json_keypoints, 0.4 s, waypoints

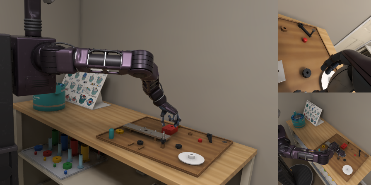R 574 -292 130, 2 -1 -100, 77 -64 2, 42, tips 12 12 104, 20 67 105, 5 67 105, -8 34 55, -18 33 50. Base. Camera -320 -1092 547, 64 74 -22, 76 -64 7
{"arm": {"points": [572.1, -290.0, 250.2, 550.3, -271.5, 129.6, 598.0, -311.5, 130.9], "thumb": [12.4, 11.9, 104.4], "index": [19.7, 66.6, 104.9], "middle": [5.1, 66.7, 105.0], "ring": [-8.5, 34.2, 55.1], "little": [-18.1, 32.7, 49.9]}, "base": [0.0, 0.0, 0.000]}

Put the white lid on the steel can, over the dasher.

{"arm": {"points": [577.7, -430.0, 185.6, 557.8, -406.3, 65.6, 597.6, -454.3, 65.7], "thumb": [12.5, 11.8, 104.4], "index": [19.6, 66.6, 104.9], "middle": [5.1, 66.8, 104.9], "ring": [-8.6, 34.8, 55.0], "little": [-17.8, 33.2, 50.2]}, "base": [-0.1, 0.0, 0.000]}
